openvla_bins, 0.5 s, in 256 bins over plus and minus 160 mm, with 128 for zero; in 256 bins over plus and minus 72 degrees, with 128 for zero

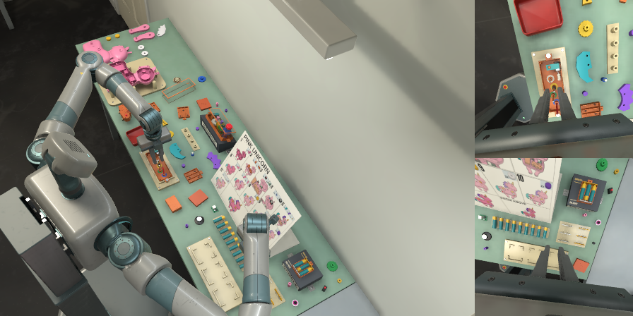R 45 351 1537, -4 58 81, 53 70 -47, 22. L -338 6 1888, -4 58 81, 88 -37 31, 21. Base. Camera 2421, 4 -58 -81

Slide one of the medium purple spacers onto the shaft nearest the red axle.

128 128 128 128 128 128 43 158 168 78 128 128 128 71 128 128 128
